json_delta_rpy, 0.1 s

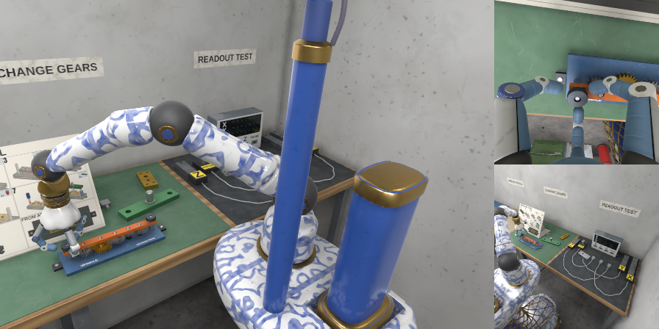R 416 463 51, 0 0 -100, -39 -92 0, 43, tips 0 -31 133, 26 13 132, -23 17 131. Base. Camera -419 560 704, 68 -57 -45, -61 -79 7

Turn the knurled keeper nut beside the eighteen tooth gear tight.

{"arm": {"position": {"x": 0.0, "y": -0.3, "z": 1.3}, "thumb": {"thumb_x": 0.0, "thumb_y": 1.2, "thumb_z": 0.8}}}
